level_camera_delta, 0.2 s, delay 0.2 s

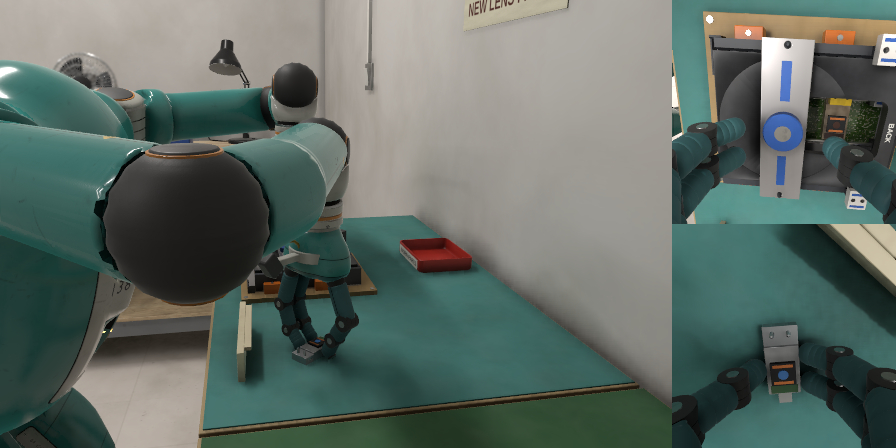R -25 306 600, -2 100 2, -75 -2 66, 23, tips 0 -21 146, 12 18 147, -12 19 147. L -76 239 860, -5 100 0, 98 5 18, 55, tips 0 37 145, 12 -35 147, -12 -36 147. Base. Camera 324, 0 26 97, 100 0 0

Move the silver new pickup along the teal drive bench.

R500500500500500500484t500507498i500492498m500495499 L500500500500500500501t500500501i500500500m500500500
